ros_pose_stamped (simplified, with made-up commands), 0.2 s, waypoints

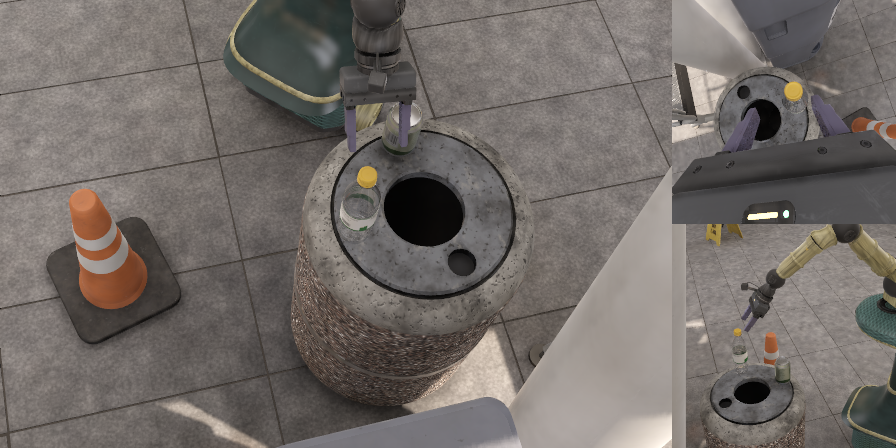R 551 417 924, 44 37 -82, 64 -77 0, 72. Camera 1252 637 2164, -39 -15 -91, -51 86 8
pose: {position: {x: 0.5507, y: 0.4168, z: 0.9241}, orientation: {x: -0.896, y: -0.327, z: -0.283, w: 0.102}}
gripper: {position: 0.0720}

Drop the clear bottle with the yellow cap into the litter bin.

pose: {position: {x: 0.5569, y: 0.4065, z: 0.9238}, orientation: {x: -0.898, y: -0.323, z: -0.283, w: 0.100}}
